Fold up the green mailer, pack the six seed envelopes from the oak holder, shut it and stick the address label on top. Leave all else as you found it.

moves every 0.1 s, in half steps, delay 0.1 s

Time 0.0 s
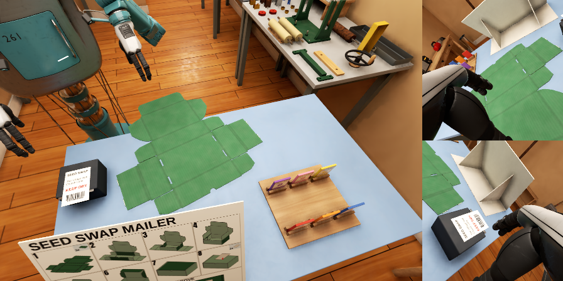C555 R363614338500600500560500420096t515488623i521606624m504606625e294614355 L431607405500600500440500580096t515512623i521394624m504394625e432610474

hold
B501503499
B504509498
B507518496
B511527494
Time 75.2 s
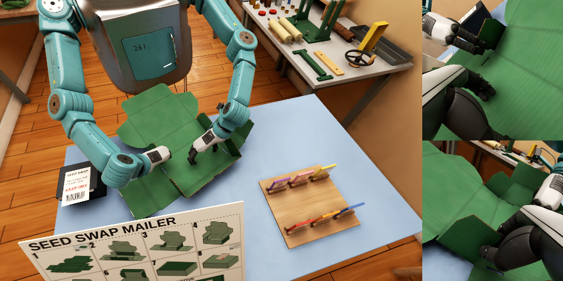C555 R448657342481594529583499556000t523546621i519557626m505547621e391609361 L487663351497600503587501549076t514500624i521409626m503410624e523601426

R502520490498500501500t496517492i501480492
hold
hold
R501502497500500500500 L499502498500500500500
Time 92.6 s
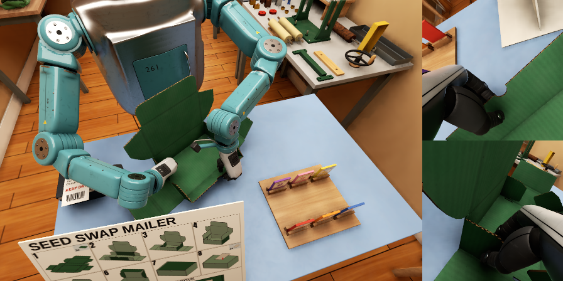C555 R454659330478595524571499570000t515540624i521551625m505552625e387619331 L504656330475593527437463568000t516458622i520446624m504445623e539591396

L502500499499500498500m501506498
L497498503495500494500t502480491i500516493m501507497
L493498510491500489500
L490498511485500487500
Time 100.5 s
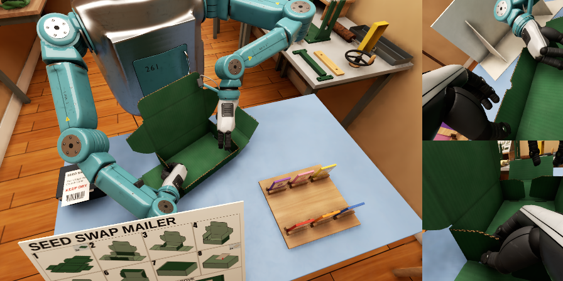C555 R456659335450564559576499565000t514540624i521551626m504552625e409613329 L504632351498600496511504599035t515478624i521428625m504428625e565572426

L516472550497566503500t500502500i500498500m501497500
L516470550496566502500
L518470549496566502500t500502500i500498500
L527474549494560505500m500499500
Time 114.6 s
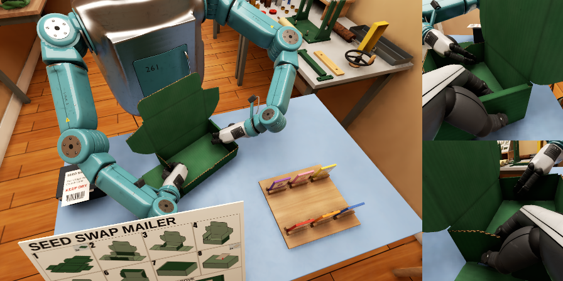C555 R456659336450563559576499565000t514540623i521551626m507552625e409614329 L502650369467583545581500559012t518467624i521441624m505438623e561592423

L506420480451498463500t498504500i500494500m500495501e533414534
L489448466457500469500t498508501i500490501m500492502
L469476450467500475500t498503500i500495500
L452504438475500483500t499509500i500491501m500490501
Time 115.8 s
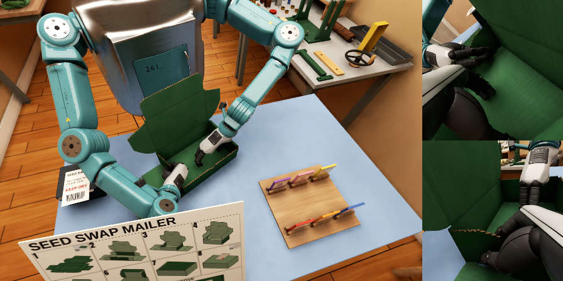C555 R457659336450564558576500565000t513539624i521552626m507553626e409614329 L492663350496600503580501560075t515499624i521408626m505410624e556589413

R503506503507502506500t500501500i500499500m500499500 L503524503504500498500m499498501
R507500501506500504500t500501500i500500499m501500500
R512496501505500502500t500498500i500504500m501503500 Lt500498500m498497502
R523494512502500499500t501491500i500514499m500511500 Lm498496502
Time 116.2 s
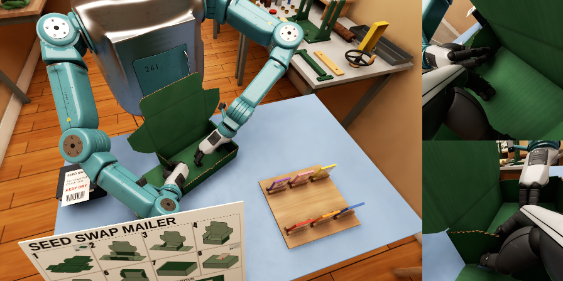C555 R458658336449563559576500565002t513537624i521553626m508555626e411614330 L492663349497600503580501559076t515500624i521408626m505411624e556589413

R529488520496500495500t502483499i500520498m498516499 Lt500497500
R521470513483500486500t502480499i500516500m498514500e465492485 Lm498495503
R506448495471500474500t502483498m497508499 Lt500497501
R488430477459500463500t501494500i500502501m498503500 Lt500497501m497495502
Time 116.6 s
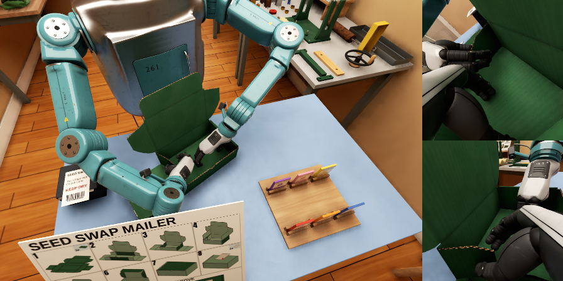C555 R462652338456575550576500565039t515517623i521572625m506571625e404612327 L492663350496600502581502559076t515500624i521408626m505410625e556589413

R475422463453502458500t500503501 Lt499496501m497494502
R462432449453504458500t499507501
R450450437458506460500t500500501i500505500m500506500 Lm497493502
R431484426470512463500 Lt500496500
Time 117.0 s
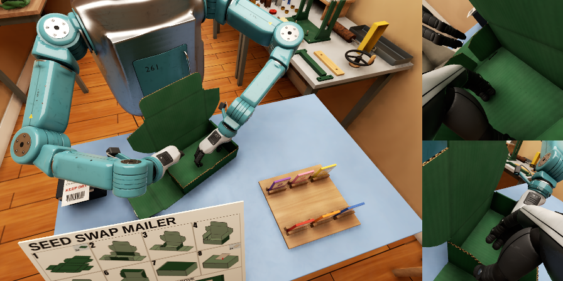C555 R456639327484597521577499563038t515520624i521573626m504573625e382605324 L492663350496600502581502559075t515499625i521408626m504410625e556589413

R417512417482516469500t500498500i500503500m500503500 Lm497492502
R409530414485520472500t500494500i500506500m500506500
R415530418486520473500i500506500m500506500e404480536
R445520446491512484500t500495500 Lm498492502
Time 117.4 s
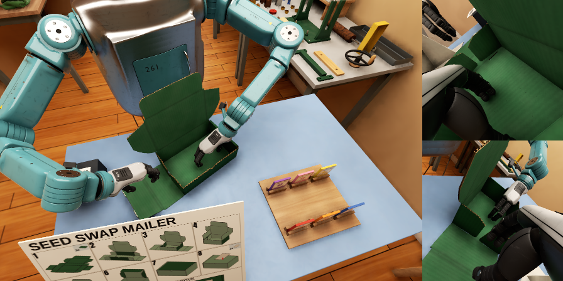C555 R438642310508599508584489553051t515514624i521580626m504580625e359602330 L492663350496600502581502559075t515499624i521408626m504410625e556589413

Lt501495501m498491502
R500504496500500500500
hold
Lm498491501
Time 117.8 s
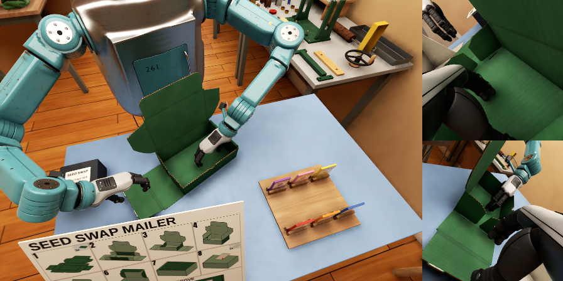C555 R436643307511599506585488552055t515512624i521582626m504582625e356601332 L492663350496600502581502559075t515498625i521408626m504409625e556589413

Lm498490501
hold
Lt501496500
R500504500
Lm497490501
Lm497489501
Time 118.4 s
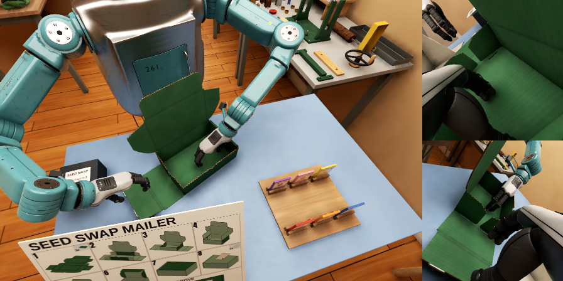C555 R436643308510599506585488552055t515512624i521582626m504582625e356601332 L492663350496600502581502559075t515498624i521408626m504409625e556589413

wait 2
R486540484508500488500
R473576475515498476500
R482584484520500471500
R502568499518500472500
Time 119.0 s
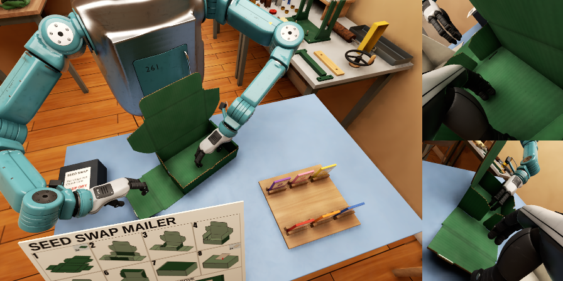C555 R432653305522597513582475551056t515512624i521582626m504582625e357608334 L492663350496600502581502559076t515498624i521408626m503407625e556589413

R522540514512500482500 Lm499491501
R535518524 Lm499492501
R540504530
R540502530 Lm499493501
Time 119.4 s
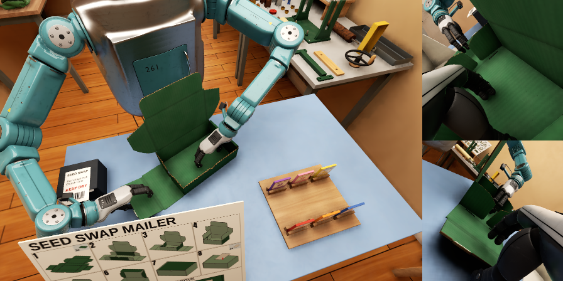C555 R438660309532593520579462549056t515511624i521582626m504582625e360613336 L493663350496600502580502559076t516498624i521408626m503406625e556589413

R537496529
R533484525 Lm500494502
R525466517e495486494 Lm500495502
R518452512501500497500 Lt499495501
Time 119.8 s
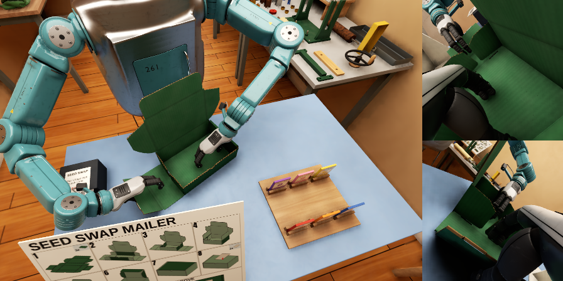C555 R445657315532593520579463549056t515511624i521582626m504582625e360612336 L493663349496600502580502559077t516499624i521408626m504406625e556589413

R518448512504496494500
R519448513506494493500 Lm499496502
R523450518507492490500 Lt499496500m500496501
R527454521509490487500t500503500 Lt499494500i500502500m500501500
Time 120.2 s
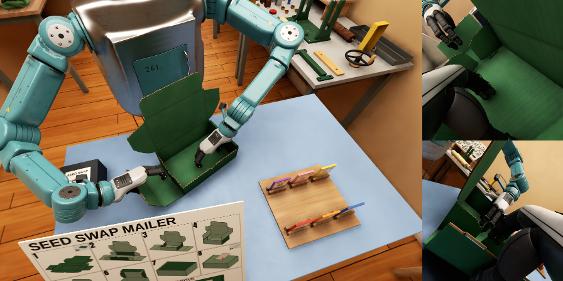C555 R449646319535591523576458550058t515509624i521582626m504582625e360611334 L492663349496600502580502560077t516499625i521408626m504406626e556589413

R531458525511488486500 Lt499490500i500505500m500503499
R534464526511486486500t500504500 Lt499488500i500507500m500504500
R537472529511488486500 Lt499490501i500504501
R540478530510490489500 Lt499492500i500501500
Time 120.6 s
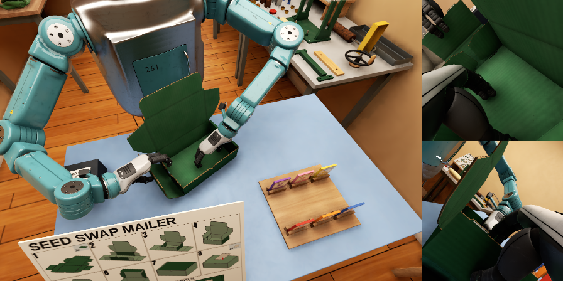C555 R456637325541585533566447553057t515510624i521582626m504582625e365613333 L492663349497600503580501560075t516499624i521412626m504407624e556589413

R543486533506494493500t501503500 Lt499494501i500499500m500503501
R543494531t501503500e520506495 Lt499496501i500498500
R527498521 Lt499497501
R506502504 Lt499497500i500498500m500502501
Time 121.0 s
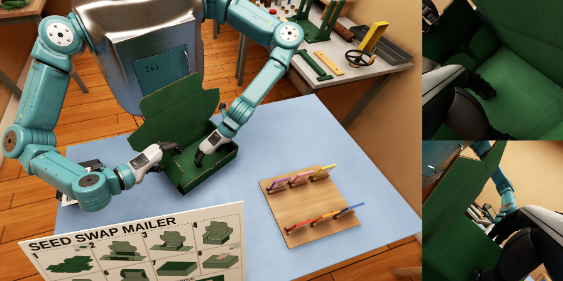C555 R464634332543582537562443554056t515512624i521582626m504582625e370615332 L492663349497600503580501560074t516498625i521412626m504407624e556589412

R474508477500502500500
R449514455497504503500 Lt499494500i501500500m500503501
R441532446491510513500 Lt499495500
R441542446486518522500 Lt499496501i500499500m500502501
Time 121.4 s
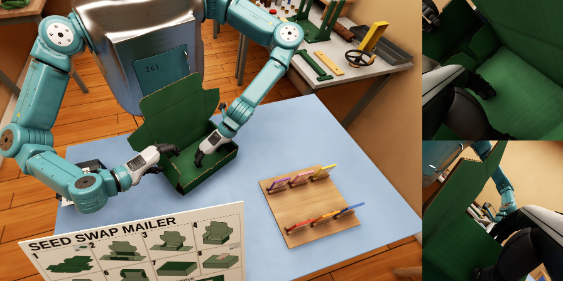C555 R457636326542584535565445553054t516513624i521582626m504582625e365613333 L492663349497600503580501560075t516499624i521412626m504407624e556589413

R436526441480518529500t500499500
R429496435479514531500 Lt499497500i500498500
R433464438483510525500t499498500 Lt499498500
R444446448488506518500e475448489 Lt499495500i500499500
